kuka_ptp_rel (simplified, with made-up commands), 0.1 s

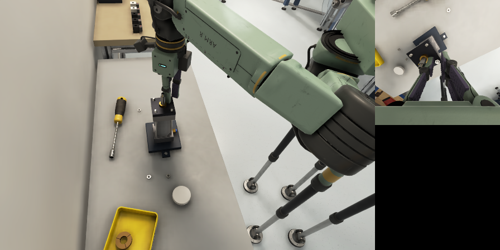R joints -72 112 75 112 64 95 -31, 639 78 165, 0 -1 -100, -23 -97 1, 16. Torso joints 603. Base. Camera 575 513 584, 1 -63 -78, -99 -11 8

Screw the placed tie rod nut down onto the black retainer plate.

PTP_REL {A1 0.01, A2 0.03, A3 0.11, A4 -0.15, A5 -0.19, A6 -0.04, A7 -12.59}
